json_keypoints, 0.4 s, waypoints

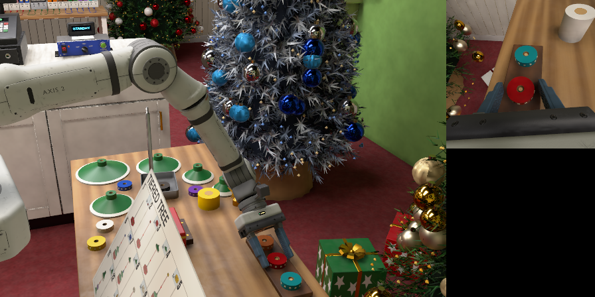R 664 -240 748, -3 -77 -64, -100 4 -1, 60. Camera 83 -911 1429, 49 77 -41, 84 -54 0
{"arm": {"points": [667.8, -147.9, 824.6, 704.0, -241.6, 747.7, 624.3, -238.1, 747.3]}}

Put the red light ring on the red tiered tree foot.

{"arm": {"points": [667.7, -148.1, 824.5, 684.6, -240.8, 747.4, 643.8, -239.0, 747.1]}}
